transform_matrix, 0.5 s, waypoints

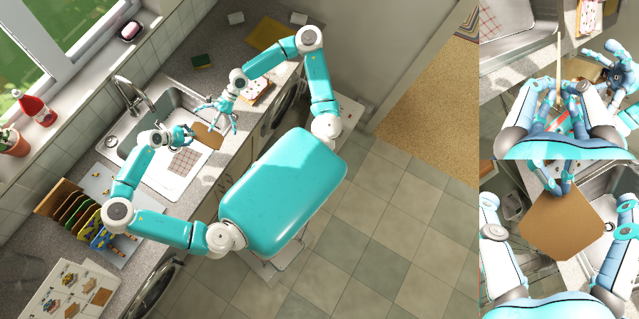R 408 -51 245, -1 73 -69, 42 -62 -66, 126, tips 0 -93 109, 92 0 111, 0 91 111, -93 0 110. L 437 47 254, -9 -69 -72, 70 -56 44, 5, tips 0 8 122, 10 0 122, 0 -10 122, -8 0 123. Base. Camera -115 295 1438, 26 -24 -93, -72 -69 -3
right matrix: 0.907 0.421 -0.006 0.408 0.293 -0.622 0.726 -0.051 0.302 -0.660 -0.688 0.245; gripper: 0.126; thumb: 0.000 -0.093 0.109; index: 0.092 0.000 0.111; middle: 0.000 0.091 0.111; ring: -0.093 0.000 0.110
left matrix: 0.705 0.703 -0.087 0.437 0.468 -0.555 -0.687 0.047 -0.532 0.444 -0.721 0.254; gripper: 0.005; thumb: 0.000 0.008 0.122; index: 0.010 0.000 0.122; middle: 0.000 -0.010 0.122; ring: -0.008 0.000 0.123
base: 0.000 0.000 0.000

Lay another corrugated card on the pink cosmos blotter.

right matrix: 0.910 0.415 0.000 0.413 0.286 -0.626 0.726 -0.015 0.301 -0.660 -0.688 0.210; thumb: 0.000 -0.092 0.109; index: 0.093 0.000 0.109; middle: 0.000 0.093 0.110; ring: -0.093 0.000 0.109
left matrix: 0.707 0.702 -0.088 0.438 0.467 -0.557 -0.687 0.047 -0.531 0.445 -0.721 0.254; gripper: 0.000; thumb: 0.000 -0.007 0.113; index: -0.010 0.000 0.108; middle: 0.000 0.012 0.108; ring: 0.015 0.000 0.106
